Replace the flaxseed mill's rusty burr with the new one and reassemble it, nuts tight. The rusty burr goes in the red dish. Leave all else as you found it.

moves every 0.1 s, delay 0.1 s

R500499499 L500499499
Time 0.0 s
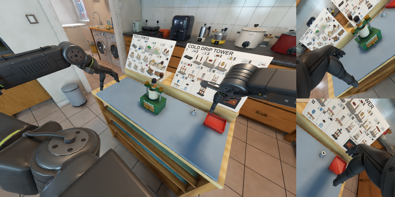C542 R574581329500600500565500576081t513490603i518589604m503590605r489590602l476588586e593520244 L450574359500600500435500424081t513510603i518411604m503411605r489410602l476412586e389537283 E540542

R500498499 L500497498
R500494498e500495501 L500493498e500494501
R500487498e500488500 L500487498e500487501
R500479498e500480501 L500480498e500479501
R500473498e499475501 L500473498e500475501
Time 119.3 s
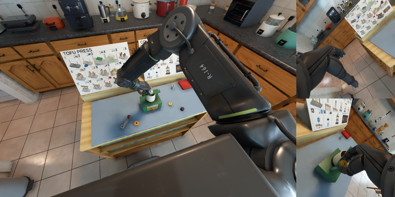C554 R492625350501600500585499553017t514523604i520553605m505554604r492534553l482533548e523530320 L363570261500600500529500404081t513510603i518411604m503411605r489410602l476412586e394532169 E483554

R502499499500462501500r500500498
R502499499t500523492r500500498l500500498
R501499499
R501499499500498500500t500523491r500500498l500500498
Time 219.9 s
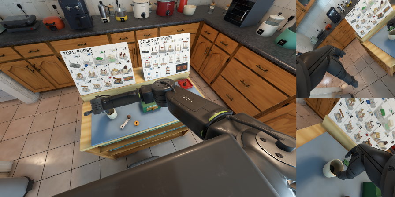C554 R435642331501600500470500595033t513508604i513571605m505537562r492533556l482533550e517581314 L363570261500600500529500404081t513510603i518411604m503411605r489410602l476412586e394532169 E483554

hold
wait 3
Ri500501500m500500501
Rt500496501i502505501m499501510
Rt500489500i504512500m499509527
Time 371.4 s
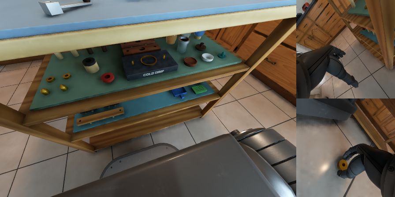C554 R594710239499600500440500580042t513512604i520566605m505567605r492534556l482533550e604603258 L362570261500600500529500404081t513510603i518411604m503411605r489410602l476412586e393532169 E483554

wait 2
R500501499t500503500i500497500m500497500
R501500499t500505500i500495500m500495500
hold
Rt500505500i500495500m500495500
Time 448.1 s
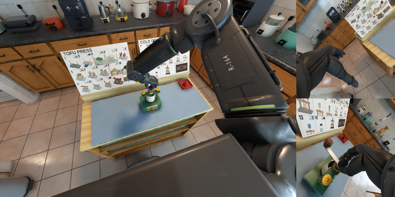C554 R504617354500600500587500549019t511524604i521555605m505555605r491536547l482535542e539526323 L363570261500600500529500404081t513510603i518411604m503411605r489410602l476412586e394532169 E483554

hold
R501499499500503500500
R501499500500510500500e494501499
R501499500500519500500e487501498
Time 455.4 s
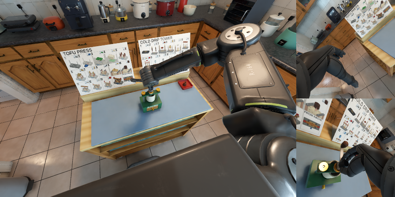C554 R503617353500600500526500597019t510523604i521552605m505556605r492536547l482535543e566540325 L363570261500600500529500404081t513510603i518411604m503411605r489410602l476412586e394532168 E483554

R502499498499533500500t512518494i497492497e457474501
R502499498500535500500e456475499
R502499498500526499500
R503499498
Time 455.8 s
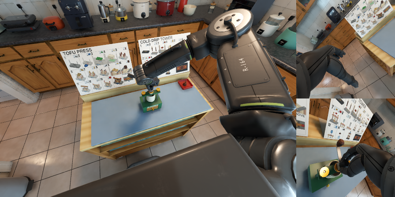C554 R503616354499600500557500582016t515525603i520550604m506557606r492536547l482535543e556533325 L363570261500600500529500404081t513510603i518411604m503411605r489410602l476412586e394532168 E483554

Rt502512496m499482492
Rt493509497i499495498m499486495
Ri499496499
Rt493509497
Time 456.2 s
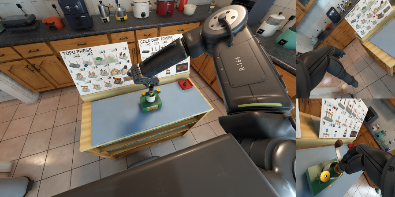C554 R503616353500600501563499578004t522533601i519546603m505554605r492536547l482535543e551531325 L363570260500600500529500404081t513510603i518411604m503411605r489410602l476412586e394532167 E483554

Ri499496499m500486495
Rt495509497i499495499m500486495
R503500497t494504499i500499500m500491497r500500501l500500501e497496499
R502499498t492488503i501514502m501505500e494495499
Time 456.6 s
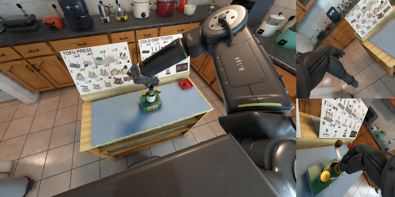C554 R503616354501600501563499577004t521534601i519546604m504554606r492536547l482535543e551531325 L363570261500600500529500404081t513510603i518411604m503411605r489410602l476412586e394532168 E483554

R501499499t491473503i501523502m501518500r500499504l501499504e492492498
R501499499t491470502i502528501m501520499r500498507l500499503e492492498
R501499500t492473500i500520500m500517499l500499503e492493498
R500498501t498489499i500509499m500507499e492491497
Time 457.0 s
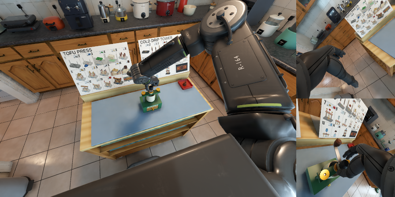C554 R503616354501600500563499577050t513509605i521571606m505572606r492534553l482534546e549529325 L363570261500600500529500404081t513510603i518411604m503411605r489410602l476412586e394532168 E483554

R500491501t500497500m500502500r500500502l500500501e493485495
R500481500t501502500l500500501e497480493
R503465499500495500500l500500501e509472489
R507452496500488501500l501499503e523467485
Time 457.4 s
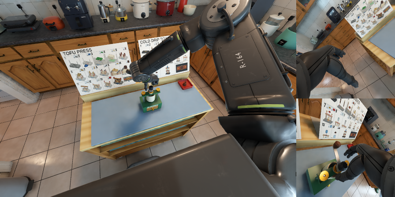C554 R503613354501600500563500578061t513502604i520576605m505576605r492534556l482534548e547525323 L363570261500600500529500404081t513510603i518411604m503411605r489410602l476412586e394532168 E483554

R522453488500478501500
R542465478500470500500
R559479469500466499500e590490472
R566488464499466500500e603506464
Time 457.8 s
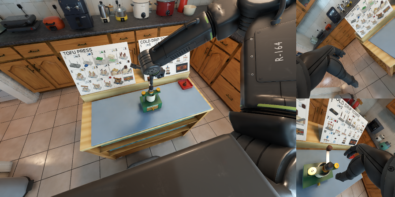C554 R511599351500600501541499591060t513503604i520576605m505576605r492534556l483533550e560514318 L363570261500600500529500404081t513510603i518411604m503411605r489410602l476412586e394532169 E483554

R559492465499470500500e601525461
R548494470499476500500e588540461
R531497480500484500500e561538470
R517499490e533524482
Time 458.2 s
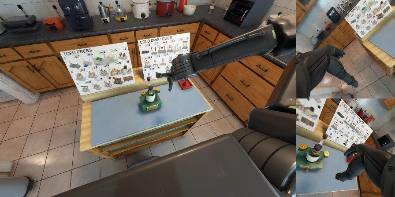C554 R529596340500600500509500600060t513503604i520576605m505576605r492534556l483533550e592519305 L362570261500600500529500404081t513510603i518411604m503411605r489410602l476412586e393532169 E483554

Re511509493
hold
hold
hold
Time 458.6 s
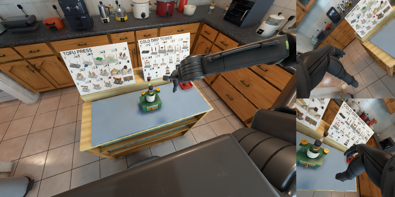C554 R532596338500600500504500600060t513503604i520576605m505576605r492534556l483533550e601525301 L362570261500600500529500404081t513510603i518411604m503411605r489410602l476412586e393532169 E483554

R501499499
hold
hold
hold
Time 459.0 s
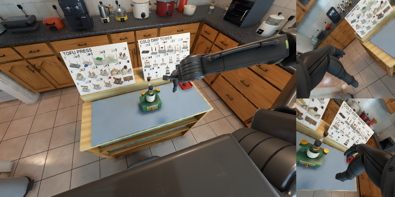C554 R532596339500600500505500600060t513503604i520576605m505576605r492534556l483533550e601525301 L362570261500600500529500404081t513510603i518411604m503411605r489410602l476412586e393532169 E483554

hold
hold
hold
hold
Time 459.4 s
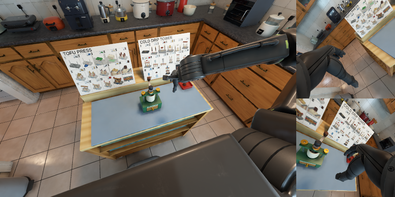C554 R532595339500600500505500600060t513503604i520576605m505576605r492534556l483533550e601525301 L362570261500600500529500404081t513510603i518411604m503411605r489410602l476412586e393532169 E483554

hold
hold
hold
hold
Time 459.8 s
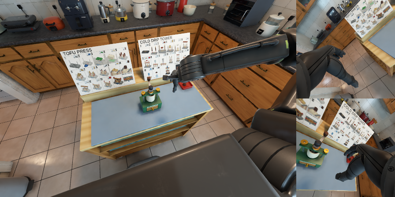C554 R532595339500600500505500600060t513503604i520576605m505576605r492534556l483533550e601525301 L362570261500600500529500404081t513510603i518411604m503411605r489410602l476412586e393532169 E483554

done
